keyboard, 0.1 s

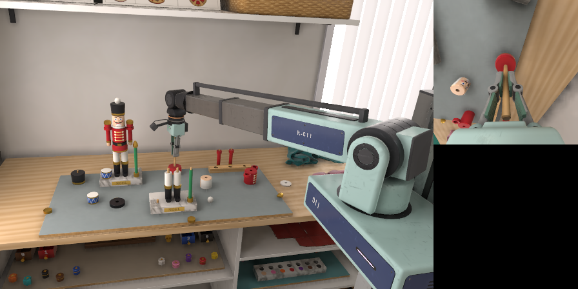R -138 595 1318, -2 100 -2, -46 1 89, 9. Base. Camera 705, 2 38 92, 100 -6 0

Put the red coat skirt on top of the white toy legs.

> r6 s6 k4 j3 x9
